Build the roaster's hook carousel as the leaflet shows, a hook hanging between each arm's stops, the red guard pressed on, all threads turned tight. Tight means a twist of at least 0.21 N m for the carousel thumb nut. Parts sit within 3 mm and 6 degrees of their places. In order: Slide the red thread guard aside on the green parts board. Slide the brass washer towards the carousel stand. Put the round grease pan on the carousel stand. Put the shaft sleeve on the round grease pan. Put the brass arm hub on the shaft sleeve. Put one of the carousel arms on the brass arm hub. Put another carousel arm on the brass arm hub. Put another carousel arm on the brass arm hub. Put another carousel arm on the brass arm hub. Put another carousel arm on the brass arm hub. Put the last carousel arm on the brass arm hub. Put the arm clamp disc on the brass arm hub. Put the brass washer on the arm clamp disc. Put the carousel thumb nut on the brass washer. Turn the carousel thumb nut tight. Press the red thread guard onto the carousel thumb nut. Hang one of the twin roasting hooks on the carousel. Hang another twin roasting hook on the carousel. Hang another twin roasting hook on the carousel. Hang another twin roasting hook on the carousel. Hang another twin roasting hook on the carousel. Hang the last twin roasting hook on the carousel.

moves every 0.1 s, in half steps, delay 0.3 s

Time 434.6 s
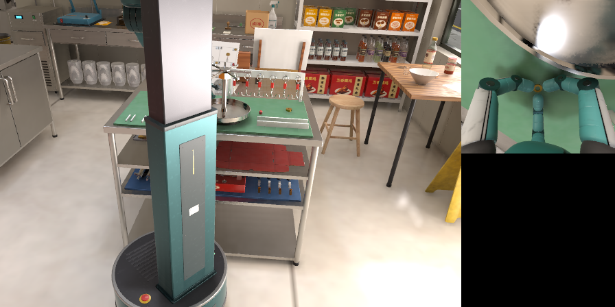C529 R469688711500600500410500456017t500484637i515509636m485509636e440612641

Rt500500499i499499499m501499499
Rt500502497i496498496m504498496
Rt500503497i495497496m505497496
R500496502
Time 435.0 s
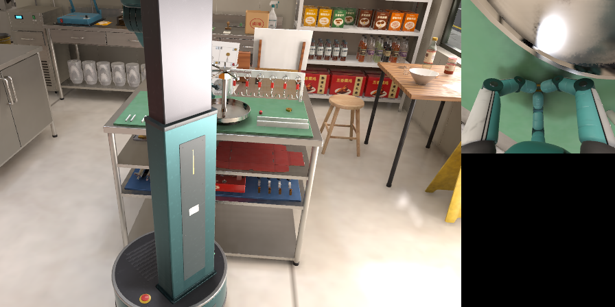C529 R469688711500600500410500456010t500488638i512507637m488507637e440612641

R500488500m504497497
R500482500
R500484498
R500488500
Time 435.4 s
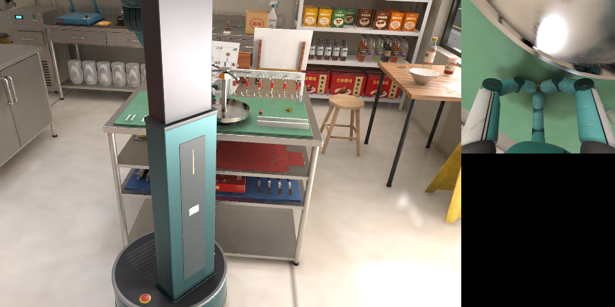C529 R469688711500600500410500456010t500488637i512507637m488507636e440612641

hold
hold
R502472502493492495500
R506440501489484489500
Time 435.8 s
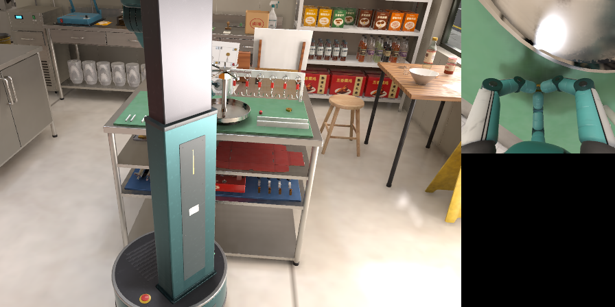C529 R469684711500600500410500456010t500488637i512507637m488507636e439613639

R510410497486478485500
R511394489484474482500
R508384481486478479500
R503384472489484477500
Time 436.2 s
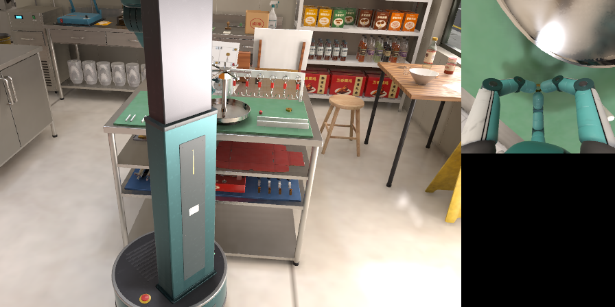C529 R469680711503600497412501452010t500488637i512507637m488507636e439613640

R496386462495492476500
R489386455501496478500
R491392443508502481500
R496400432510508483500
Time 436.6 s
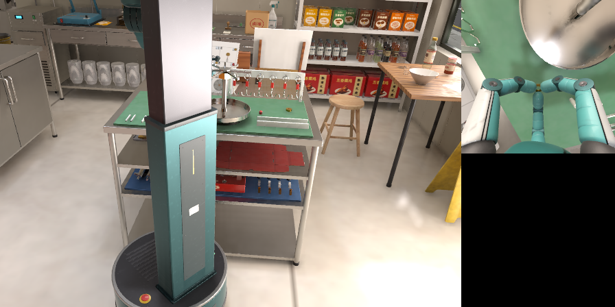C529 R472654707520597489423509437010t500488637i512507637m488507636e436615639

R510420414509518489500
R525440401507528495500
R532454392510536499500
R534460389512538501500
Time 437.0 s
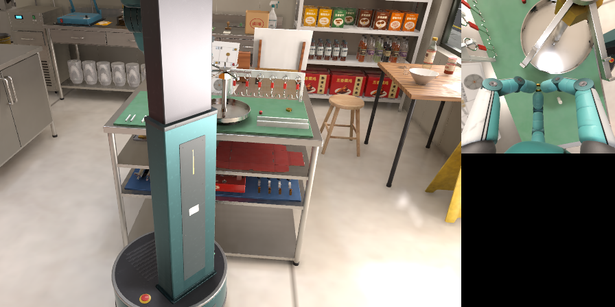C529 R470633697533594494425522438010t500488637i512507637m488507636e432619634

R533464387514540502500
R532468392516538502500
R524474411514532500500
R517480436512526499500
